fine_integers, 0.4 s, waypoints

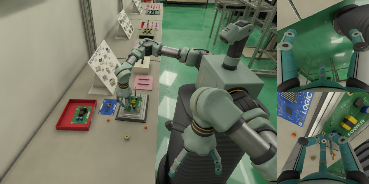R 522 -141 71, -2 0 -100, -99 17 2, 7, tips 0 -9 146, 11 6 146, -11 6 146. L 299 397 311, 0 0 -100, 0 -100 0, 142, tips 0 82 147, 71 -41 147, -71 -41 147. Base. Camera 492 703 823, -5 -79 -61, -100 5 1
52236,-14061,7128,20172,-23948,-236,722,0,-946,14616,1137,612,14630,-1071,638,14609,29903,39705,31076,31395,4,-31,14210,0,8201,14657,7109,-4103,14653,-7106,-4107,14654,0,0,0

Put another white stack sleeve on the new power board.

52285,-14043,5932,20176,-23963,-214,0,0,387,13857,-618,-385,13462,566,-294,13567,29884,39701,31079,31399,4,-34,14210,0,8202,14656,7111,-4104,14652,-7107,-4108,14653,2,1,-6
